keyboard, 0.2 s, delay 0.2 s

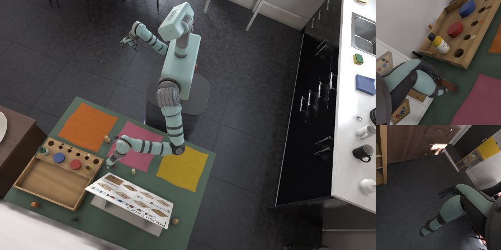R -172 1293 1155, 15 99 -3, -97 16 18, 81, tips 13 -10 103, 18 89 104, 3 90 105. L -182 1350 350, 0 100 0, 66 -1 75, 13, tips 12 -24 104, 18 -50 105, 4 -50 105. Base. Camera 2214, 17 89 42, 98 -19 0

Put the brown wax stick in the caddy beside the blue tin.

L> r6 x13 thumb 0 -1 -1
